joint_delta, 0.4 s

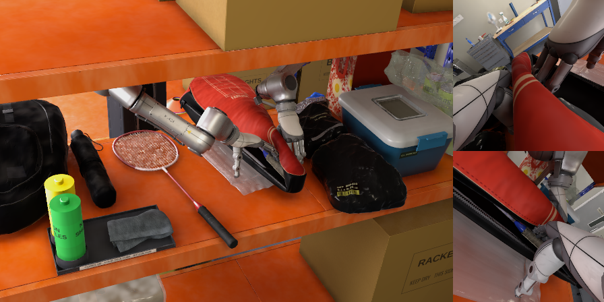R joints 85 61 -108 91 -27 21 100, 664 -142 41, 18 10 -98, 27 95 14, 104, tips 9 -6 134, 26 136 123, 5 137 131, -13 134 123. L joints 79 36 -83 99 49 -57 72, 701 -31 45, -2 -7 -100, -93 37 -1, 90, tips 10 3 135, 21 -103 136, 6 -105 135, -11 -100 132. Torso joints 689. Base. Camera 1612 -1270 1064, -57 61 -55, 70 71 5

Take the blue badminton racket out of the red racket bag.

R527481469490492505525500t499500500i502503498m503519488r498505497 L504492497498504496497502t500502500i504499500m500500500r500500500 B500500500
